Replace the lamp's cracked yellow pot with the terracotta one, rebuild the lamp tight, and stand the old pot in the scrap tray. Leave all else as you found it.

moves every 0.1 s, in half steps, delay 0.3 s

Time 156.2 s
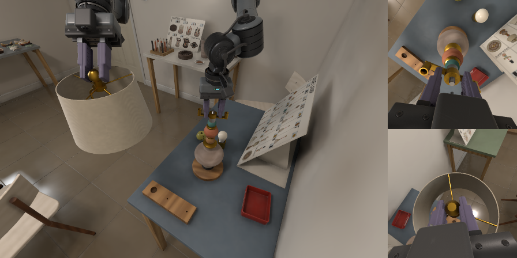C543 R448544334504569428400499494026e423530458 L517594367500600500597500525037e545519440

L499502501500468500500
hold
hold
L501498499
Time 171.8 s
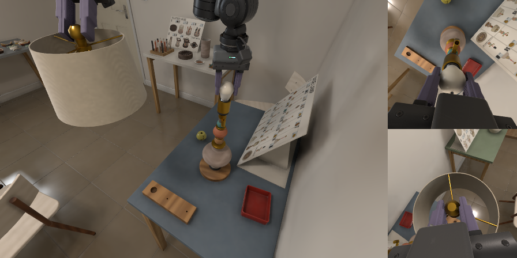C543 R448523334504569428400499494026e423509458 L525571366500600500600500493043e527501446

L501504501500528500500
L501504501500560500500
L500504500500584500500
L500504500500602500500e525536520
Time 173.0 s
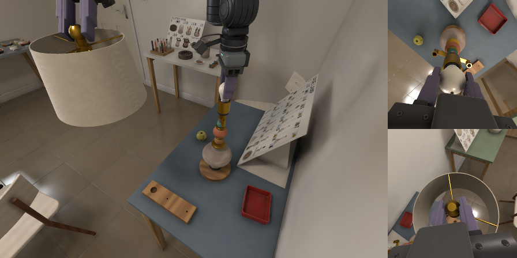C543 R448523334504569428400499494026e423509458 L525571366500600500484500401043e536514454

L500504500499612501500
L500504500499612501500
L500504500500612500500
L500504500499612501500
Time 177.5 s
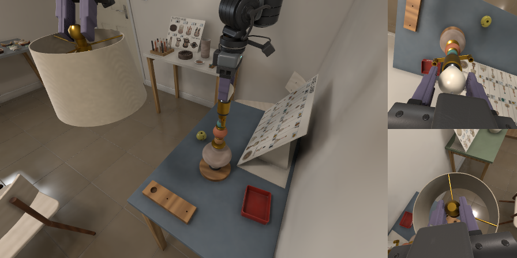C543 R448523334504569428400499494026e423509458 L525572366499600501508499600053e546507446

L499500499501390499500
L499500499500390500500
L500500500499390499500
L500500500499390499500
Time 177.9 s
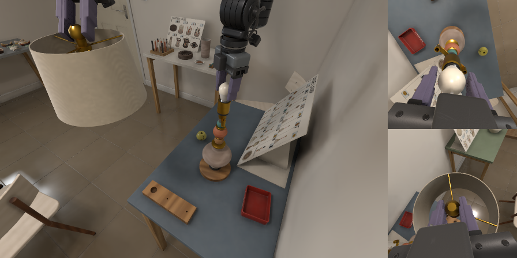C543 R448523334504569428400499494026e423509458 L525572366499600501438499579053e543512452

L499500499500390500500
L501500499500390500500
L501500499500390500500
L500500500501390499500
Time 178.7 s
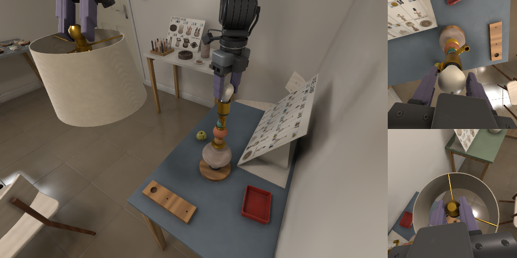C543 R448523334503569428400499494026e423509458 L525572366500600500430500429053e539515456

L501500499501390499500
L501500499501390499500
L499498499499390499500
L500500500499390499500
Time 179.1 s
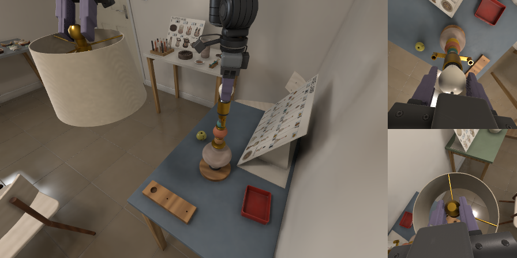C543 R448523334503569428400499494026e423509458 L525572366500600500508500400053e535513453

L500500500501390499500
L500498500501392499500
L500498500500406500500
L500500500500426500500
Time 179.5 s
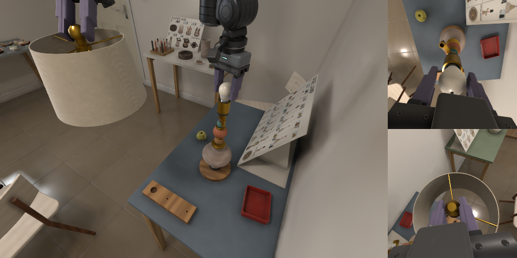C543 R448523334503569428400499494026e423509458 L525572366500600500580500440053e530506449

L500500500501456499500
L499500499500484500500
hold
hold
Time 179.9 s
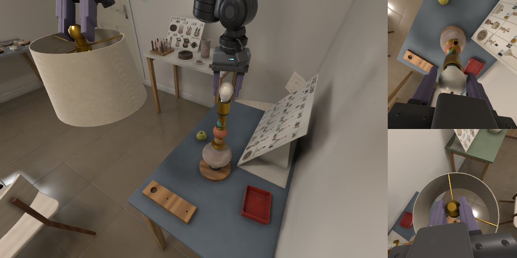C543 R448523334504569428400499494026e423509458 L525572366500600501600500492053e527500445

hold
hold
L503500500
hold
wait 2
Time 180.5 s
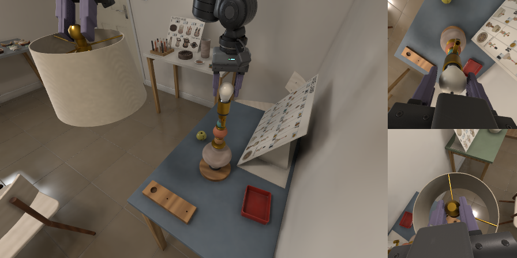C543 R448523334504569428400499494026e423509458 L525572366500600500600500493053e527501445

L500500500500500500484
hold
hold
hold
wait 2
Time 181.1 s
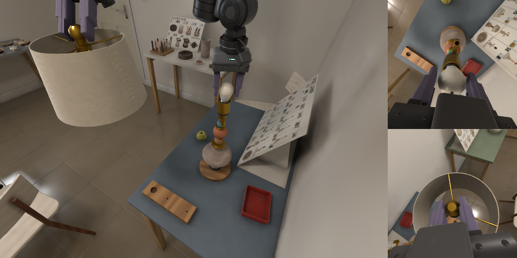C543 R448523334504569428400499494026e423509458 L525572366500600500600500493044e527501445

L501500499500510500492
L501500499500536500500
L501500499500566500500
L501500499500590500500e521532519
L500500500500606500500
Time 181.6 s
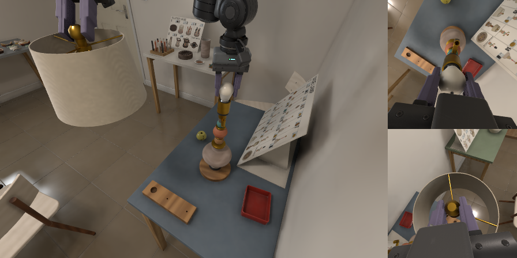C543 R448523334504569428400499494026e423509458 L525572366500600501599500486043e527501446

L500500500500612500500
L500500500500612500500
L500500500500612500500
L500500500500612500500
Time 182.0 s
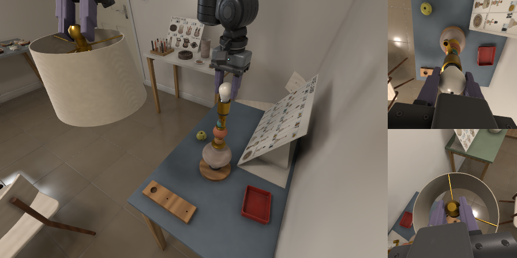C543 R448523334504569428400499494026e423509458 L526572366500600500567500425043e532508450

L500500500500610500500
L500500500500610500500
L500500500500610500500
L500500500500610500500
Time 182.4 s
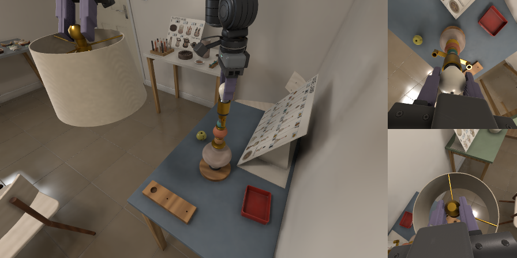C543 R448523334504569428400499494026e423509458 L526572366500600500487500401043e536514454

L500500500500610500500
L500500500500610500500
L500500500500612500500
L500500500500612500500
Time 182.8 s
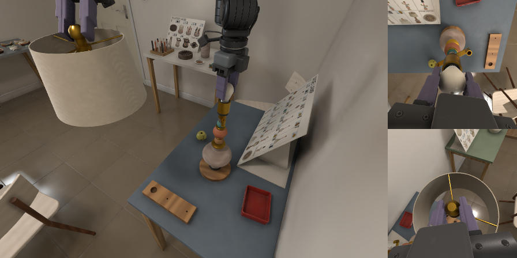C543 R448523334504569428400499494026e423509458 L526572366500600500417500444043e539516456

L500500500499610501500
L500500500500610500500
L500500500500610500500
L500500500501610501500
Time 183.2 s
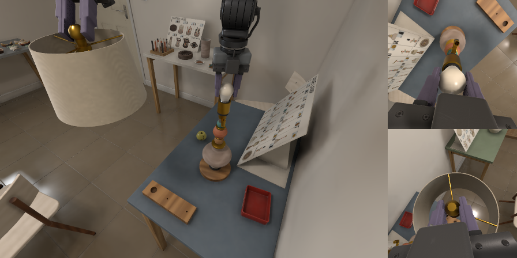C543 R448523334504569428400499494026e423509458 L525572366500600500403500526043e541515455

L500500500500610500500
L501500501500612500500e517472472
L501500501500610500500
L500500500500610500500
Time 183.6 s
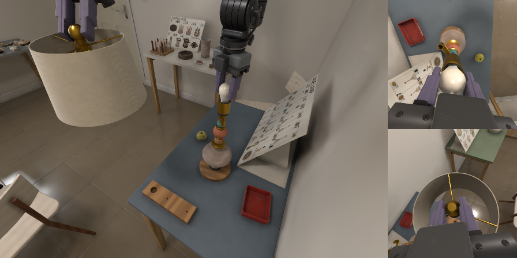C543 R448523334504569428400499494026e423509458 L525572366499600500455500589043e543512452

L500500500500610500500
L500500500500610500500
L501500499500610500500
L501500499500610500500
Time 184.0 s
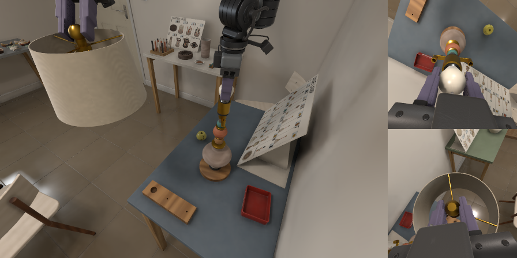C543 R448523334504569428400499494026e423509458 L525572366499600501538500592043e548505445

L500500500499610499500
L500500500499604499500
L501500499500586500500e503486492
L501500499500560500500
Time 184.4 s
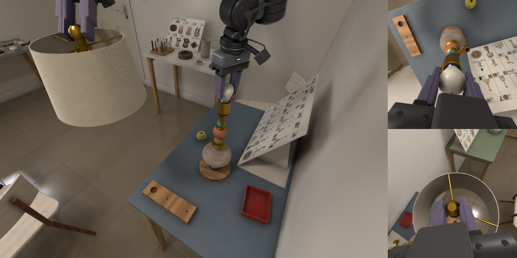C543 R448523334504569428400499494026e423509458 L525572366500600501597500523043e550497439

L500500500500530500500
hold
hold
L500500500500500500510
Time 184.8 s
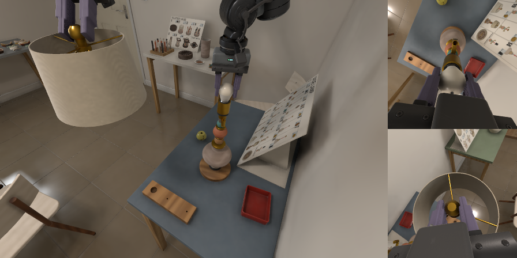C543 R448523334504569428400499494026e423509458 L525573366500600501597500476043e550494438

hold
hold
hold
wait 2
L500500500500498500500
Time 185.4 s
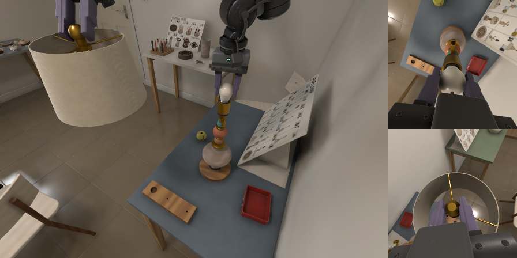C543 R448523334504569428400499494026e423509458 L526573366500600501597500475053e550494438

L500500500500478500500
L500500500500450500500
L499498499500422500500
L499498499500400500500
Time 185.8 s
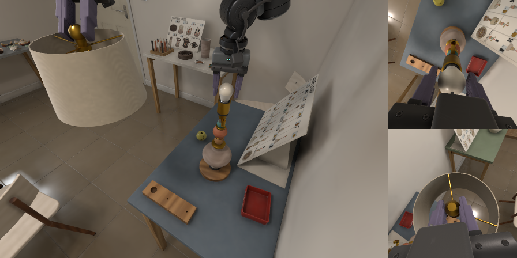C543 R448523334504569428400499494026e423509458 L526573366500600501598500482053e550495438

L500502500500390500500e493532521
L500502500500390500500
L500500500500390500500
L501498499501390499500
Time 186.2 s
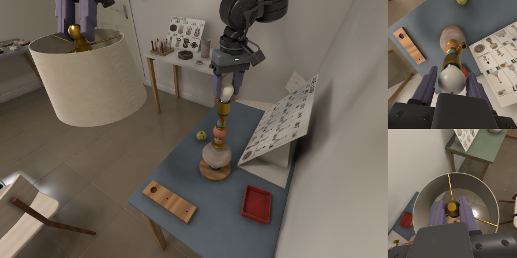C543 R448523334504569428400499494026e423509458 L525572366500600501586500551053e549499441

L500500500501388499500
L497502500500390500500
L500500500500390500500
L500500500499390499500
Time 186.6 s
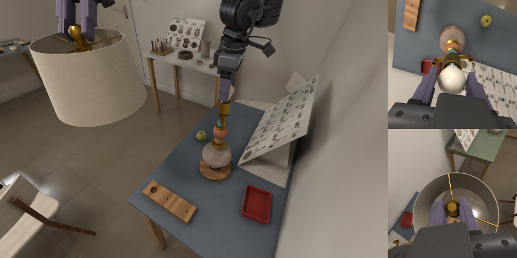C543 R448523334504569428400499494026e423508458 L526572366499600501518499598053e546506446

L499500499499390499500
L497500500500390500500
L501500499500390500500
L501500499501390499500
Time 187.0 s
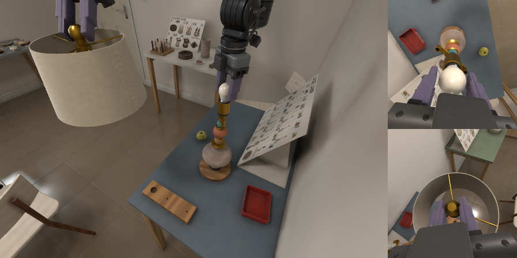C543 R448523334504569428400499494026e423508458 L525573366499600500438499579053e543513452

L500500500501390499500
L499500499500392500500
L500500500500390500500
L501500499499390499500
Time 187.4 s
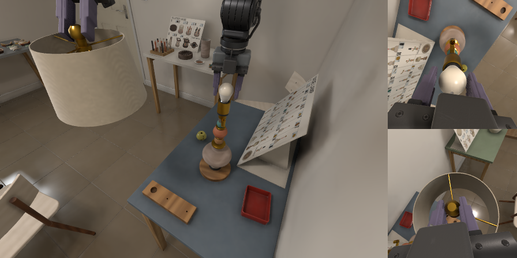C543 R448523334504569428400499494026e423508458 L525573366499600500400499505053e541515455

L501500499499390499500
L500500500500390500500
L499498499500390500500
L499498499500390500500
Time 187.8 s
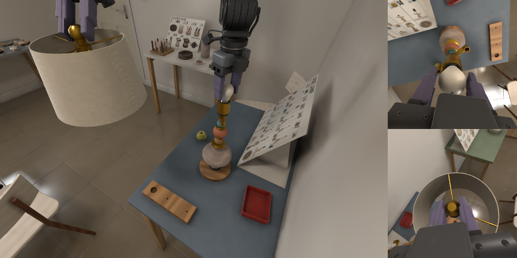C543 R448523334504569428400499494026e423508458 L526573366500600499430499429053e539516456

L500500500501390499500
L501500501501390499500
L501498499500390500500
L500500500500390500500
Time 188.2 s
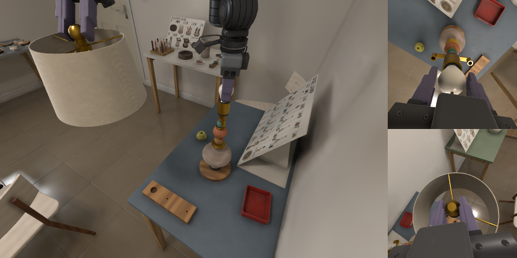C543 R448523334503569428400499494026e423508458 L526573366500600500507500400053e535512453

L500500500500390500500
L499500499501392499500
L500500500501404499500
L500498500500424500500
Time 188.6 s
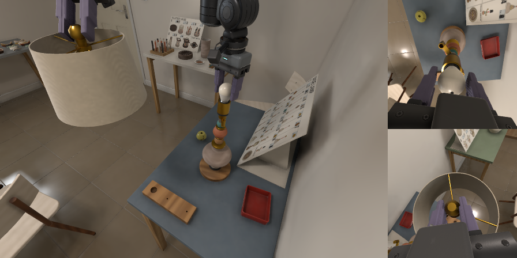C543 R448523334503569428400499494026e423508458 L526573366500600500580500440053e530506449

L500500500500456500500
hold
L500500500501498499500
hold
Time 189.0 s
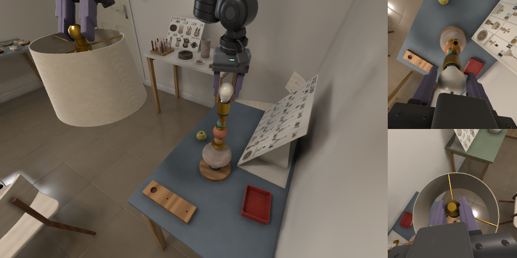C543 R448523334504569428400499494026e423508458 L525573366500600500600500493053e527500445

hold
L501500499500502500484
hold
hold
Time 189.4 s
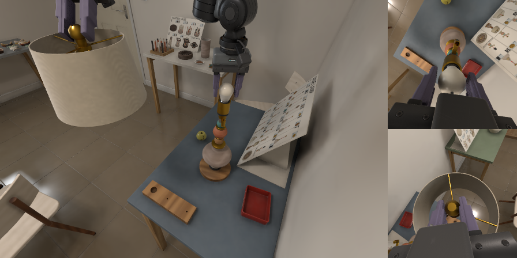C543 R448523334504569428400499494026e423508458 L525573366500600501600500494053e526500445

hold
hold
hold
L500500500500502500493e503510506
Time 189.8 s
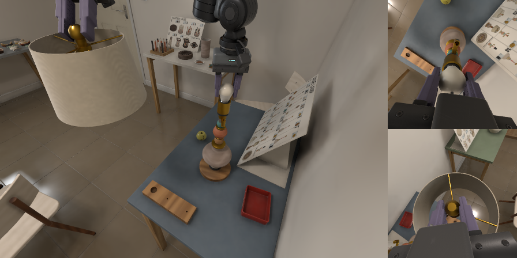C543 R448523334504569428400499494026e423508458 L525573366500600501600500493043e526500445

L500500500500522500500
L500500500499550501500
L501500499499578501500
L501500499500598500500
L500500500500608500500
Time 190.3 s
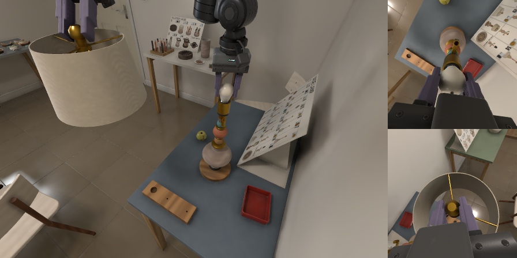C543 R448523334504569428400499494026e423509458 L525573366500600501598500481043e528502446

L500500500499610501500
L500500500500610500500
L500500500500610500500
L500500500500610500500
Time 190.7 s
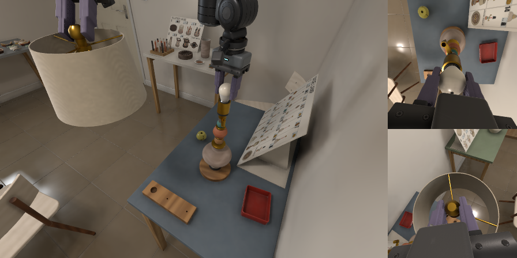C543 R448523334504569428400499494026e423509458 L525573366500600500559500419043e532509451

L500500500500610500500
L500500500500610500500
L500500500500610500500
L500500500500610500500
